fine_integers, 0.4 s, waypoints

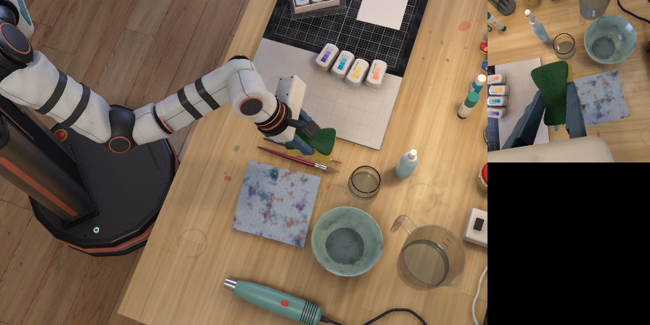R 519 -455 179, 40 -39 -83, -62 -78 7, 41. Camera 302 -843 1351, 7 33 -94, 91 -41 -8
51861,-45544,17935,26386,-8931,7592,4139

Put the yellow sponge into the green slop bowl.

51659,-54761,23102,24825,-10862,7992,3923
